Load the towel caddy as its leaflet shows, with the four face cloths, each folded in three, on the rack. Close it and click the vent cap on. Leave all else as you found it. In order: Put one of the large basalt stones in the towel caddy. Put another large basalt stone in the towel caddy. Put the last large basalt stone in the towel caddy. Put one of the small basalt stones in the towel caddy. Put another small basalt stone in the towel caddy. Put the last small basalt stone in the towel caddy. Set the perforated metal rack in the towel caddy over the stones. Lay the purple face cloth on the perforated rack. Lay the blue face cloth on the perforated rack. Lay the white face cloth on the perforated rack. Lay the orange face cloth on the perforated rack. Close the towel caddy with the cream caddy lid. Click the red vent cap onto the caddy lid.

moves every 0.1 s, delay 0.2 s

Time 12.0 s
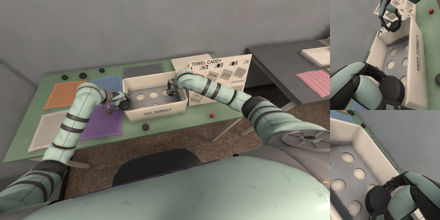C558 R510631367500600500465500594052t513510604i518576607m504574606e585591313 L445628341500600500447500415052t513491604i517424607m504426606e404608260

B546500499
B537500499
B524500500
hold
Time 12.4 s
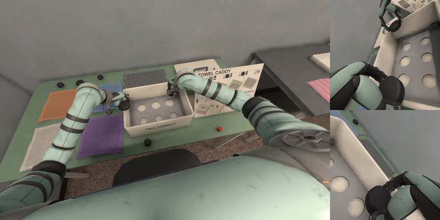C559 R511632365500600499465501594052t513510604i518576607m504574606e587591308 L446629339500600499446499416052t513491604i517424607m504426606e405608255

hold
hold
hold
hold
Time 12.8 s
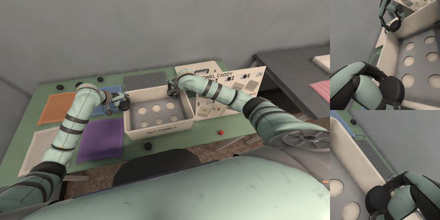C559 R511631366500600500465500594052t513510604i518576607m504574606e586591311 L446628340500600500446500416052t513491604i517424607m504426606e404608258

hold
hold
hold
hold
